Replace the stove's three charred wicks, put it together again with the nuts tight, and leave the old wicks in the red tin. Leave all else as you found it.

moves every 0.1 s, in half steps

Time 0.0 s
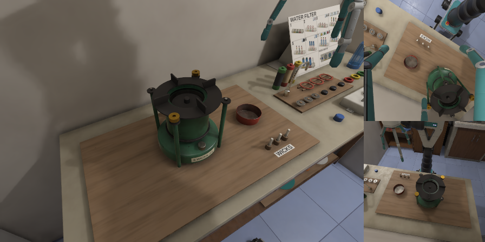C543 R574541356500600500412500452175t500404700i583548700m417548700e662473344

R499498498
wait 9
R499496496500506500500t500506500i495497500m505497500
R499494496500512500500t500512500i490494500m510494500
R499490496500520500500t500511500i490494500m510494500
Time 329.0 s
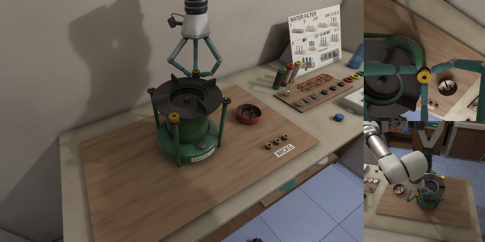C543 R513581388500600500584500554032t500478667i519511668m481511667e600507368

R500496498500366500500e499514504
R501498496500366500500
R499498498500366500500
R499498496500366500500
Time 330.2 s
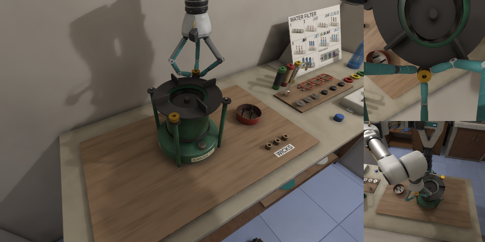C543 R513581388500600500421500562032t500478667i519511668m481511667e601512370

hold
Rt500503500i497499500m502499500
R499498496500504500500t500505500i495498500m504498500
R499498496502512500500t500505500i496498500m504498500
R499498496502524500500t500501500i500499500m504498500
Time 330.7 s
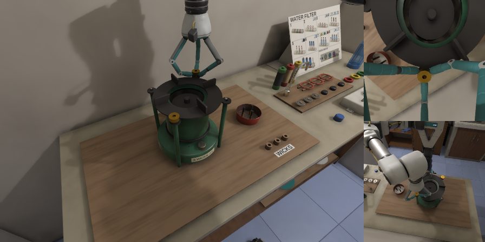C543 R513581387500600500424500565024t500482668i516510668m484510667e601512370

R500498498500550500500t500502498i497498498m502498499
R499498498500576500500t500508495i490494494m508495495
R499498498500604500500t500511494i486493493m511493493
R499496498500620500500e499486498
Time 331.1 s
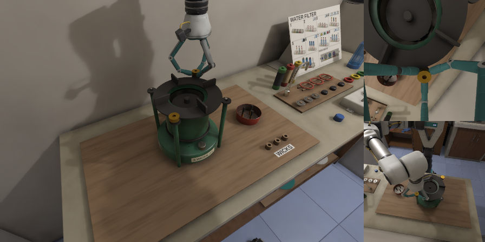C543 R513581387500600500462500592021t500483666i515508667m486509666e601512370

R500496498500630500500
R500496498500634500500m511493494
R500496498500634500500t500511494i486493493m512492493
R500496498500636500500t500512493i484492491m514491492
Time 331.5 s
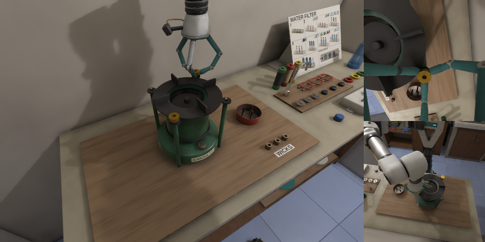C543 R513581387500600500539500592021t500483666i515508667m486508666e601509369

R499496498500636500500t500513492m515491491
R499496498500636500500t500513493i484492491e495486495
R500496498500634500500
R500496498500634500500
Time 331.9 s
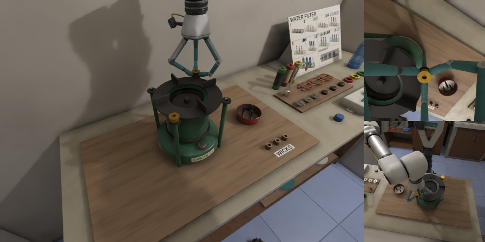C543 R513581387500600500593500536020t500484666i514508667m486509666e600507368

R500496498500634500500
R500496498500636500500
R500496498500636500500
R500496498500636500500e496482493
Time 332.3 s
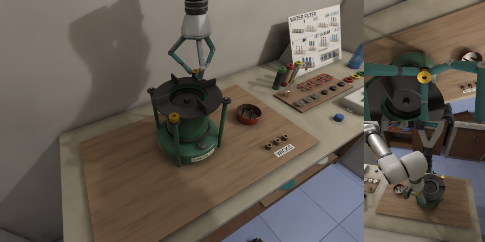C543 R513581387500600500590500457020t500484666i514508666m486509666e600505368

R500496498500634500500
R500496498500634500500
R501496496500634500500
R501496496500634500500
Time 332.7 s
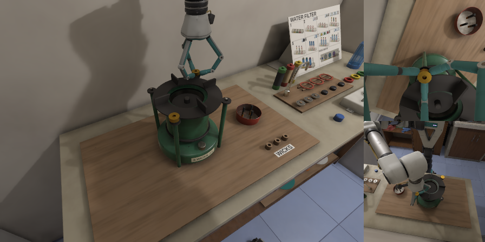C543 R513581388500600500532500405020t500484666i514508667m486509666e600501366

R501496496500636500500
R501496496500636500500
R499496498500636500500
R499496498500634500500e488480489
